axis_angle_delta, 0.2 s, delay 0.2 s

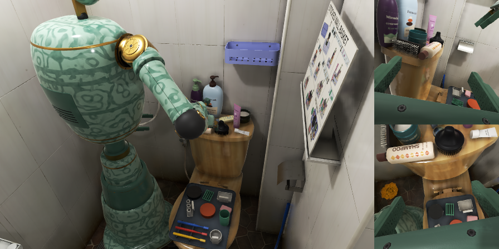R 266 -348 464, 55 16 -82, 30 -95 1, 106. L 266 12 378, 47 -88 0, -88 -47 -1, 106. Base. Camera -591 -853 1228, 65 46 -60, 53 -84 -7

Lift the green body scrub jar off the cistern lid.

right position: 0.0 0.0 0.0
left position: 0.0 0.0 0.0
base: 4.1 1.0 -1.6
